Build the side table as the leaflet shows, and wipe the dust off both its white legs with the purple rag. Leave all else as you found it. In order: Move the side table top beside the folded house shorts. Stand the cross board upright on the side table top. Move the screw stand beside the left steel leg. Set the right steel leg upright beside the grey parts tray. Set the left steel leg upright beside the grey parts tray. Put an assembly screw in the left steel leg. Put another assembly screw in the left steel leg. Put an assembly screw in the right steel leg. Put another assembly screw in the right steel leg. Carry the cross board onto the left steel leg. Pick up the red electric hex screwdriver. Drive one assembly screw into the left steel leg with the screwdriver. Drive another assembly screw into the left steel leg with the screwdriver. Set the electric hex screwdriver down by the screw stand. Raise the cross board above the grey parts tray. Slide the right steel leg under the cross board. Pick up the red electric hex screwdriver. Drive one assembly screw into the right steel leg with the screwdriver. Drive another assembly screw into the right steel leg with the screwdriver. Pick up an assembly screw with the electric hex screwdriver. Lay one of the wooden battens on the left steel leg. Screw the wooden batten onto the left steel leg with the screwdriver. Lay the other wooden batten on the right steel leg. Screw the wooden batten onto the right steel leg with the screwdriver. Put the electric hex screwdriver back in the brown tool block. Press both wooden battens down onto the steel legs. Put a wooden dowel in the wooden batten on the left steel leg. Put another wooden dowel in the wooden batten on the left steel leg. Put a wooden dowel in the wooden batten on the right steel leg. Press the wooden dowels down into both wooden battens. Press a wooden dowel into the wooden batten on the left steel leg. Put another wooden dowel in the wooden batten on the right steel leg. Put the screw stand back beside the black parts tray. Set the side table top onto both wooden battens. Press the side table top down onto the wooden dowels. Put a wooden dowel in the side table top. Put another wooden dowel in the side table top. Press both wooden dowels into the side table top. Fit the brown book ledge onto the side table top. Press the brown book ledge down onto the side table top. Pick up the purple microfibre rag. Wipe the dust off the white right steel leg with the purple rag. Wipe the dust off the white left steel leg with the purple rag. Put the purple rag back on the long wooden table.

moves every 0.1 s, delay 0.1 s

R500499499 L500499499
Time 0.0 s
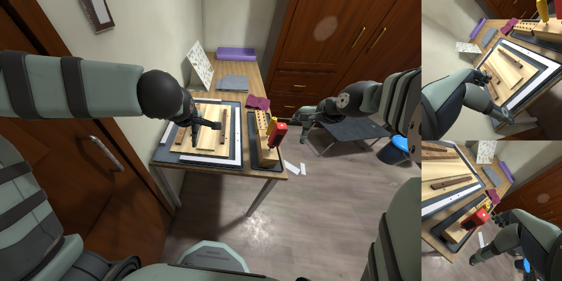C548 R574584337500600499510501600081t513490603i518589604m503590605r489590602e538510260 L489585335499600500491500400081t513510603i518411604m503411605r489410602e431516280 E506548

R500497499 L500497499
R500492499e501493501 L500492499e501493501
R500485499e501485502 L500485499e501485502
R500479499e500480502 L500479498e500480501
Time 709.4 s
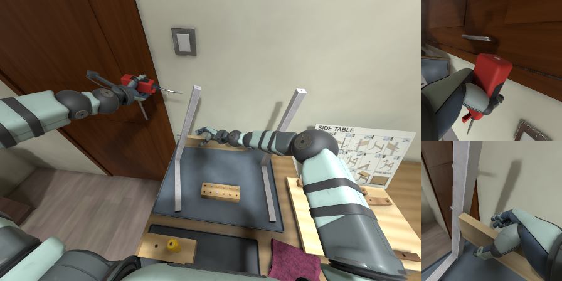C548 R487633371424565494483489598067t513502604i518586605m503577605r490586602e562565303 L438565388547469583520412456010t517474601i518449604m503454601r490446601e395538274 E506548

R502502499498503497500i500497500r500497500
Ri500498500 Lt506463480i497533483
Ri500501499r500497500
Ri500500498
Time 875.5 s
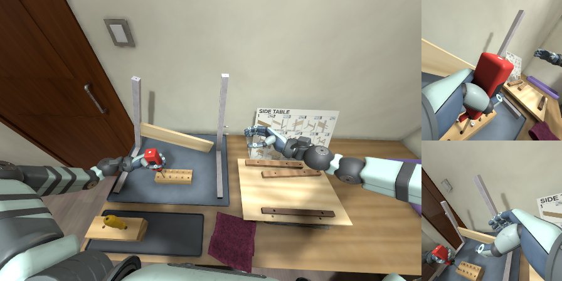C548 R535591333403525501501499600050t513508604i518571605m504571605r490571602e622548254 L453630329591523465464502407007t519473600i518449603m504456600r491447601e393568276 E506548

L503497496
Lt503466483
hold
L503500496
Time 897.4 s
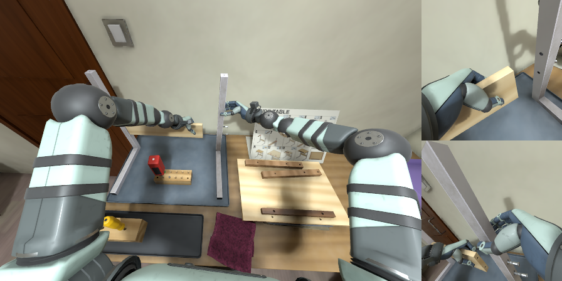C549 R515597379403526501501500600033t513516605i518561605m503562605r490562602e589558289 L482631380546589497494500400009t512478605i518456605m503456605r489456602e447540298 E506548

Rt500504500i500495500m500495500r500495500
Rt500504500i500495500m500495500r500495500
Rt500505500i500495500m500495500r500495500
Rt500505500i500500499m500495500r500494500
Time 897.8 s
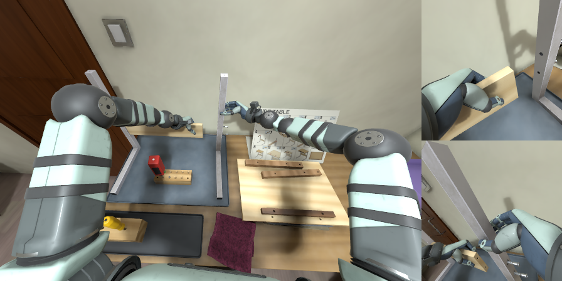C549 R515597379403526501501500600025t513520605i518557606m503557605r490557602e589558289 L482631380546589497494500400009t512478605i518456605m503456605r489456602e447540298 E506548

Rt500503499i500497499m500499499r500499500
Rt502523492i499486496m500494498r500495498
Rt505540480i499476491m501489495r500492497
Rt507546470i499471486m501485493r501491497
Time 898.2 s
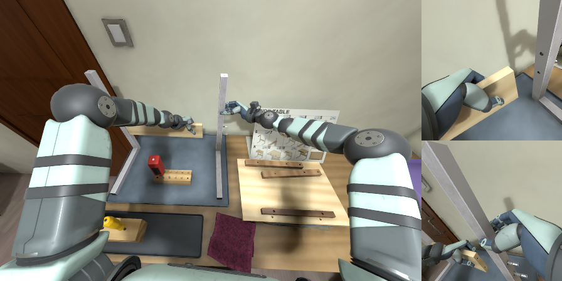C549 R515597379403526501501499600020t513522604i516555605m503555605r489555602e589558289 L482631380546589497494500400009t512478605i518456605m503456605r489456602e447540298 E506548

Rt507545471 Li498523486m502522483
Rt507546470i500470485m500484493
hold
hold
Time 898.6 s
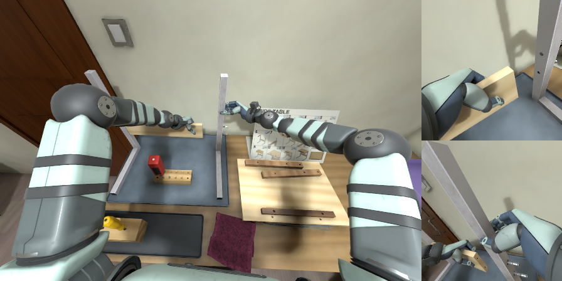C549 R515597379403526501501499600019t513523604i518555605m502555605r490555602e589558289 L482631380546589497494500400009t512478605i518456605m503456605r489456602e447540298 E506548

hold
hold
hold
hold
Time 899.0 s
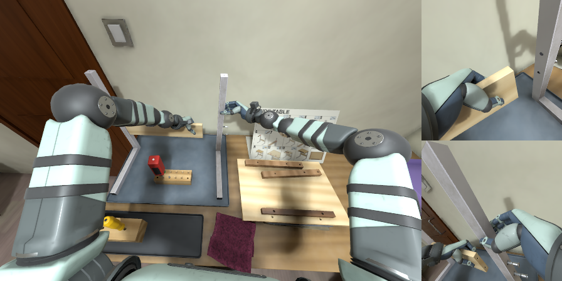C549 R515597379403526501501499600019t513523604i518555605m502555605r490555602e589558289 L482631380546589497494500400009t512478605i518456605m503456605r489456602e447540298 E506548

R502499496
hold
R501498496
R498497496
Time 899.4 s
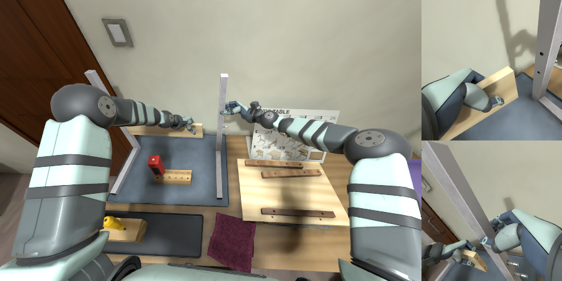C549 R515597379403526501501499600019t513523604i518554605m502555605r490555602e589558289 L482631380546589497494500400009t512478605i518456605m503456605r489456602e447540298 E506548

R495497496
R492497496501501500500
R490498495
R488498494500501500500
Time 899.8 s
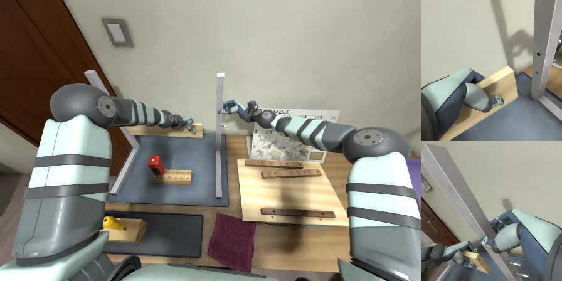C549 R511597379403526502502499600019t513523604i518554605m502555605r490555602e588557289 L481631380546589497494500400009t512478605i518456605m503456605r489456602e447540298 E506548

R488499494499501500500
R488500495499501500500
R489500496500502500500
R488499495
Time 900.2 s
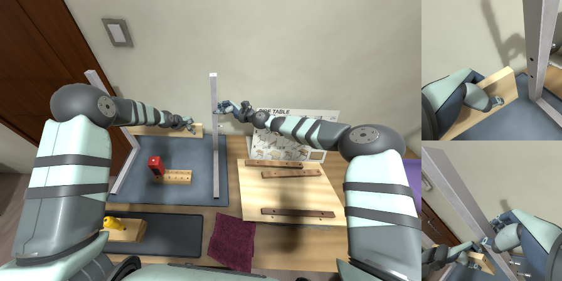C549 R506597378404526504504499600019t512523604i518554605m502555605r490555602e585556290 L482631380546589497494500400009t512478605i518456605m503456605r489456602e447540298 E506548

R488499495500501500500
R489499496500502500500
R490500496
R492500495500501500500
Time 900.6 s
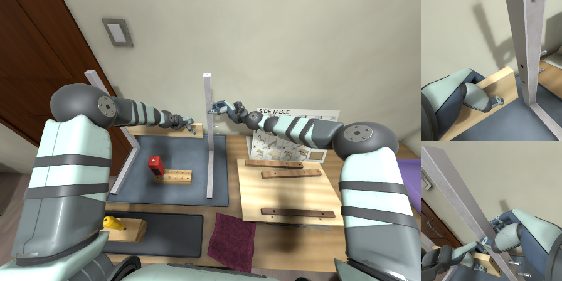C549 R500596378404526506506499600019t512523604i518554605m502555605r490555602e582555291 L482631380546589497494500400009t512478605i518456605m503456605r489456602e447540298 E506548

R495501496
R498502496
R500503496
hold
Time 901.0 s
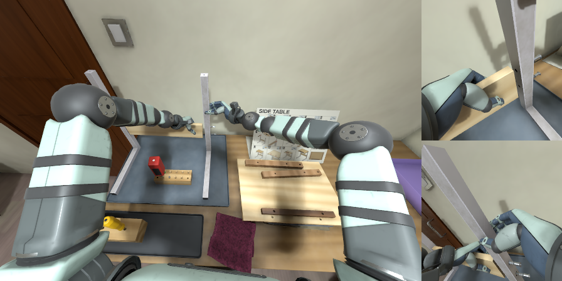C549 R498597378404526506506499600019t512523604i518554605m502555605r490555602e581556291 L482631380546589497494500400009t512478605i518456605m503456605r489456602e447540298 E506548

R502501496
Li498522487m502523482
hold
hold
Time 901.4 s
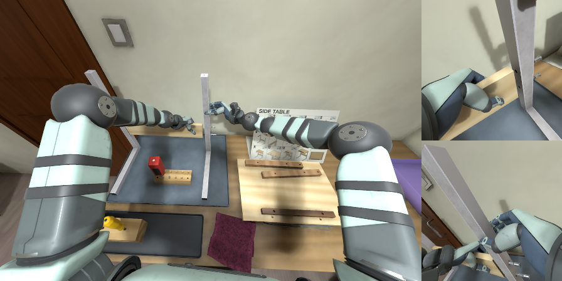C549 R498597378404526506506499600019t513523604i518554605m502555605r490555602e581556291 L482631380546589497494500400009t512478605i518456605m503456605r489456602e447540298 E506548

hold
hold
hold
hold
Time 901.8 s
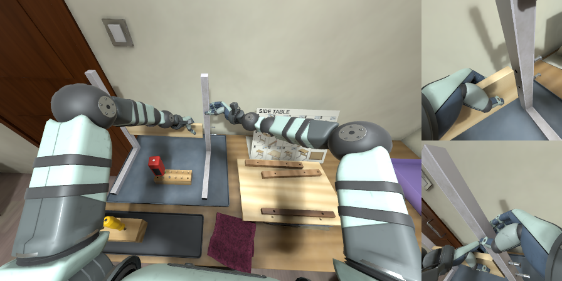C549 R498597378404526506506499600019t513523604i518554605m502555605r490555602e581556291 L482631380546589497494500400009t512478605i518456605m503456605r489456602e447540298 E506548

hold
hold
hold
hold
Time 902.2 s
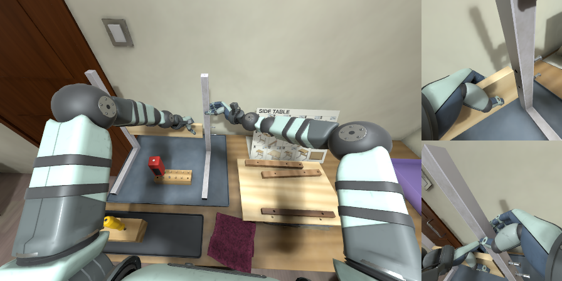C549 R498597378404526506506499600019t513523604i518554605m502555605r490555602e581556291 L482631380546589497494500400009t512478605i518456605m503456605r489456602e447540298 E506548

hold
hold
hold
hold
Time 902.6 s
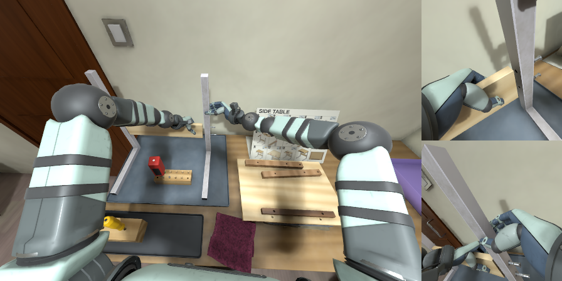C549 R498597378404526506506499600019t513523604i518554605m502555605r490555602e581556291 L482631380546589497494500400009t512478605i518456605m503456605r489456602e447540298 E506548

hold
hold
hold
hold
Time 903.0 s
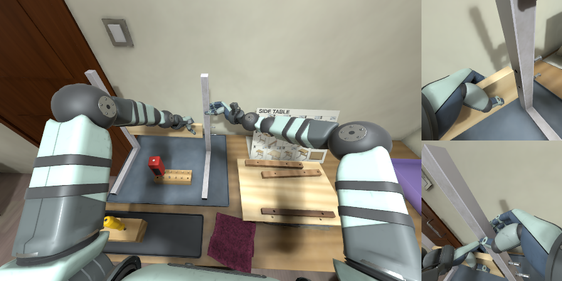C549 R498597378404526506506499600019t513523604i518554605m502555605r490555602e581556291 L482631380546589497494500400009t512478605i518456605m503456605r489456602e447540298 E506548

hold
hold
hold
R501499496499500500500
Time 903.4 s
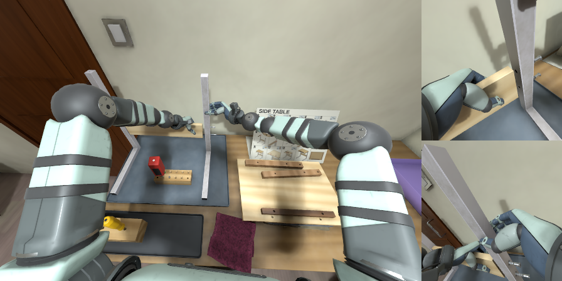C549 R498597378404526506506499600019t513523604i518554605m502555605r490555602e581556291 L482631380546589497494500400009t512478605i518456605m503456605r489456602e447540298 E506548

R501498496
R501497496498500500500
hold
R501497496499500501500
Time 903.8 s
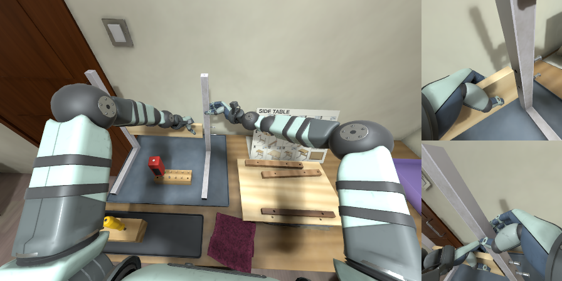C549 R498597378404526506507502600019t512522604i518554605m502555605r490555602e581555291 L482631380546589497494500400009t512478605i518456605m503456605r489456602e447540298 E506548

hold
R500499495499500501500
R499500495500500502500
hold
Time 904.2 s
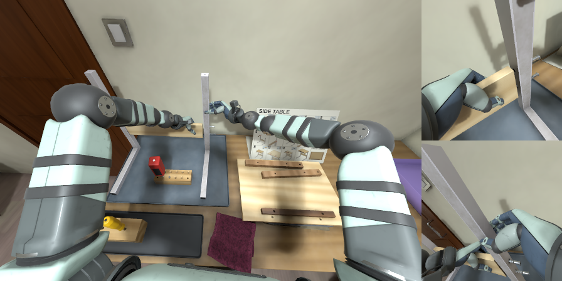C549 R498596378403524506507502600019t512522604i518554605m502555605r490555602e581556291 L482631380546589497494500400009t512478605i518456605m503456605r489456602e447540298 E506548

R500500495
hold
R501501495500500501500
R501502495
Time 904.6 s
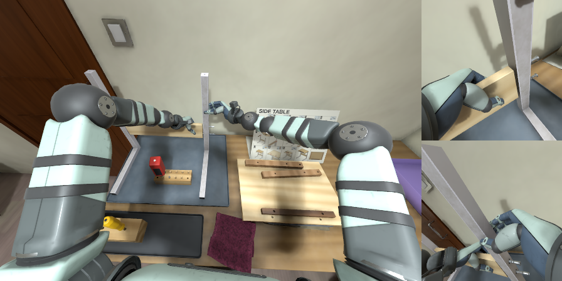C549 R497596378403523506507502600019t512522604i518554605m502555605r490555602e581556291 L482631380546589497494500400009t512478605i518456605m503456605r489456602e447540298 E506548

R501503495501499500500
R501503496
R501503496501500500500
R501501495501500500500
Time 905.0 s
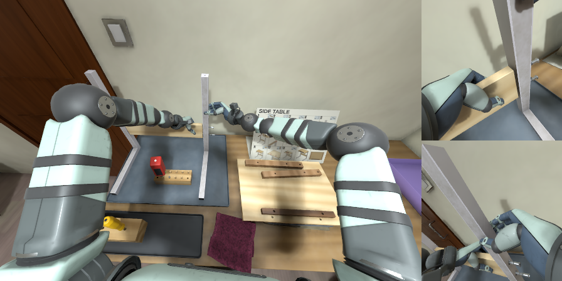C549 R497597378403522507507500600019t512522604i518554605m502555605r490555602e581557292 L482631380546589497494500400009t512478605i518456605m503456605r489456602e447540298 E506548

Rt509546469i499471485r500491497
hold
hold
hold
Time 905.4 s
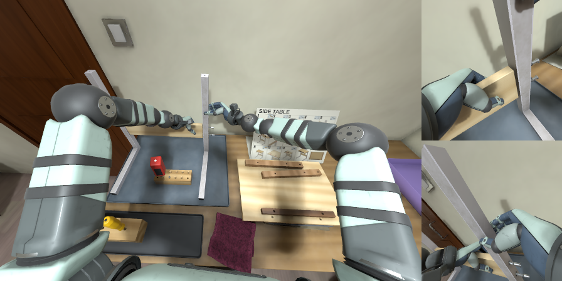C549 R497597378403522506507500600019t513523604i517554605m502555605r489555602e581557292 L482631380546589497494500400009t512478605i518456605m503456605r489456602e447540298 E506548

hold
hold
hold
hold
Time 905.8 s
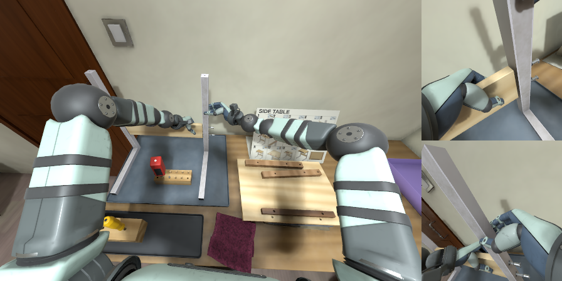C549 R497597378403522506506500600019t513523604i517554605m502555605r489555602e581557292 L482631380546589497494500400009t512478605i518456605m503456605r489456602e447540298 E506548

hold
hold
R501502496500500499500t503527490i500484495m501491497r500495499
Rt499500500i500499500m500499500r500499500
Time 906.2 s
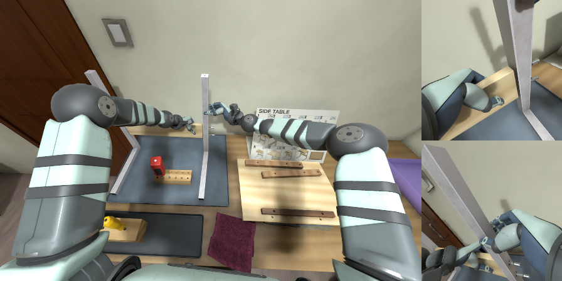C549 R497597378403523507506499600020t513522604i517554605m502555605r489555602e581557292 L482631380546589497494500400009t512478605i518456605m503456605r489456602e447540298 E506548

Rt500499500i500501500m500501500r500501500
hold
Rt500501499i500500499m500501499r500501500
Rt500500499i500501500m500501500r500501500
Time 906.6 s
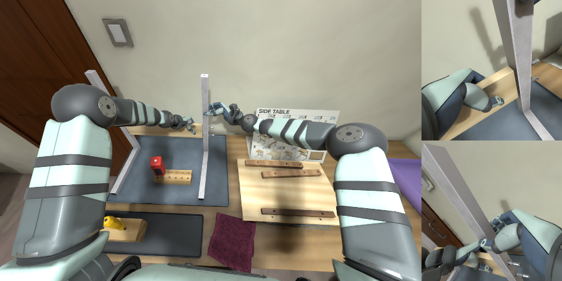C549 R497598378403523507507499600024t513520605i517556606m502556605r489556603e581557292 L482631380546589497494500400009t512478605i518456605m503456605r489456602e447540298 E506548

Rt500496500i500504500m500505500r500505500 L503499497
Rt500492500i500509500m501509500r501509499
Rt500491500i500511500m501510500r501510499
Rt500491500i501511500m501510500r500510500
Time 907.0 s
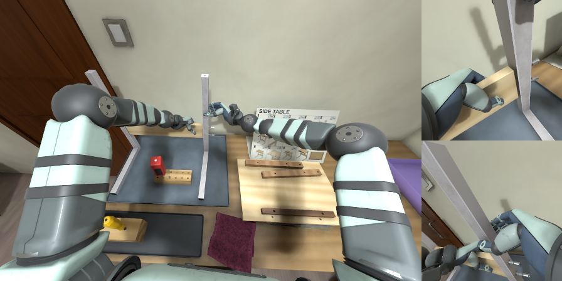C549 R497598378403523506507500600039t513513604i517565605m503565605r489565602e581557292 L482631380546589497494500400009t512478605i518456605m503456605r489456602e448540299 E506548

Rt500492500i501510500m501510500r500510500
Rt500494500
Ri500502500m500503500r500503500 Lm502523481r502510495
hold
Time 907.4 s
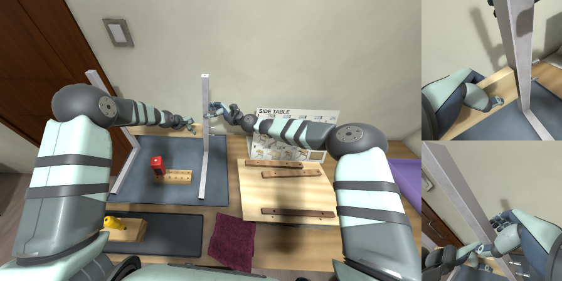C549 R497598378403523506507500600056t513506604i518574605m503574605r489574602e581557292 L482631380546589497494500400009t512478605i518456605m503456605r489456602e448540299 E506548

hold
hold
hold
hold
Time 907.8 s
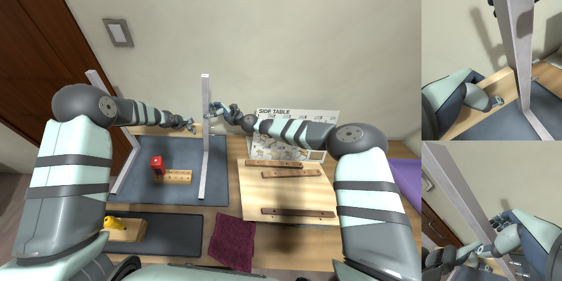C549 R497598378403523506507500600056t513505604i518573606m503574605r489574602e581557292 L482631380546589497494500400009t512478605i518456605m503456605r490456602e448540299 E506548

hold
hold
hold
hold
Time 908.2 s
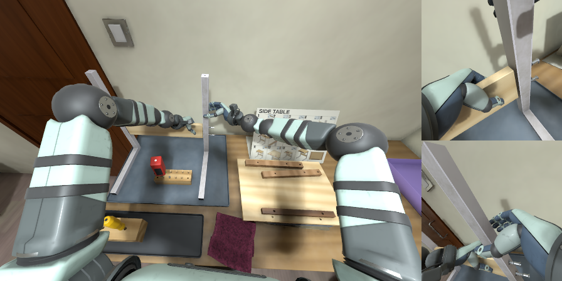C549 R497598378403523506507500600056t513505604i518573606m503574605r489574602e581557292 L482631380546589497494500400009t512478605i518456605m503456605r490456602e448540299 E506548

hold
R502500497
hold
R502500497
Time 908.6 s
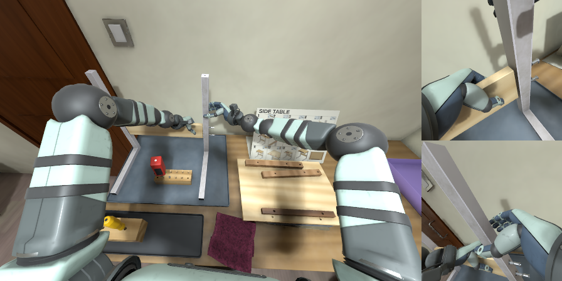C549 R497598378403523506507500600056t513505604i518573606m503574605r489574602e581557292 L482631380546589497494500400009t512478605i518456605m503456605r490456602e448540299 E506548

hold
R502500497
hold
hold
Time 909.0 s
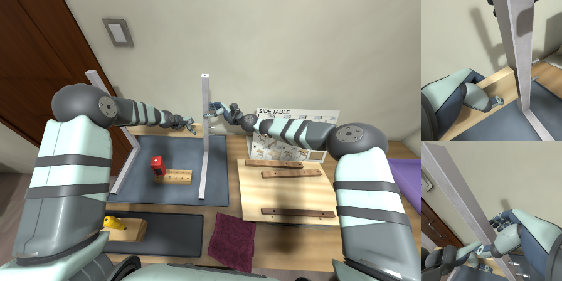C549 R497598378403523506507500600056t513505604i518573606m503574605r489574602e581557292 L482631380546589497494500400009t512478605i518456605m503456605r490456602e448540299 E506548

hold
R505500497
R508499497
R515497496501500500500
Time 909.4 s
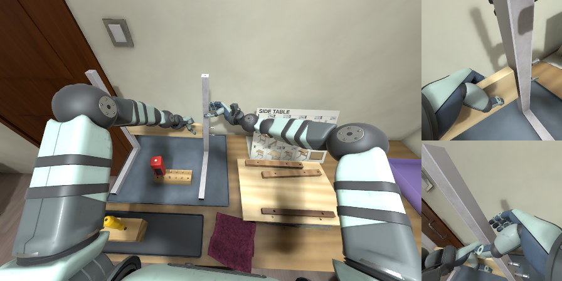C549 R499597378403523506507500600056t513505604i518573606m503574605r489574602e582557292 L482631380546589497494500400009t512478605i518456605m503456605r490456602e448540299 E506548

R521496495
R526496495
R525496495
R517497495
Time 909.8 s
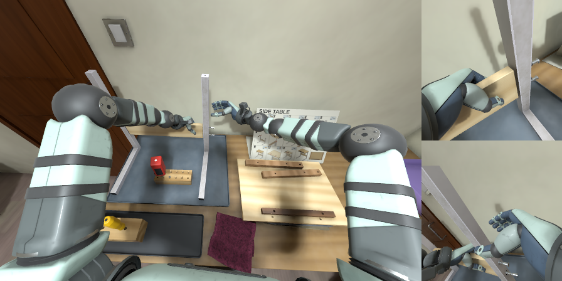C549 R508595377403523507507499600056t513505604i518573606m503574605r489574602e588556289 L482631380546589497494500400009t512478605i518456605m503456605r490456602e448540299 E506548

hold
hold
hold
hold
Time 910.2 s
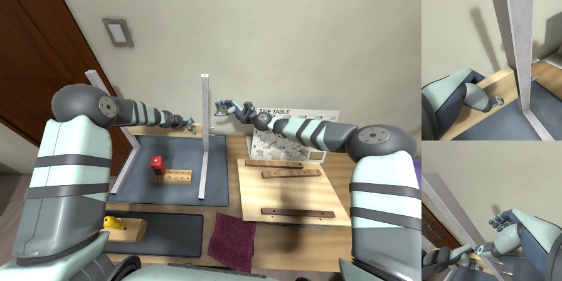C549 R509595377403523507507499600056t513505604i518573606m503574605r489574602e589555288 L482631380546589497494500400009t512478605i518456605m503456605r490456602e448540298 E506548

hold
R502502497
hold
hold
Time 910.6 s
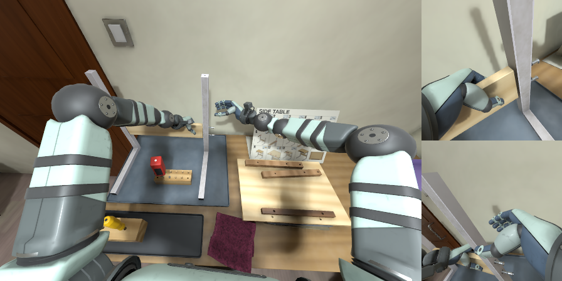C549 R509595377403523507507499600056t513505604i518573606m503574605r489574602e588556289 L482631380546589497494500400009t512478605i518456605m503456605r490456602e448540299 E506548

hold
hold
hold
R506503485t500498500i500502500m500502500r500502500
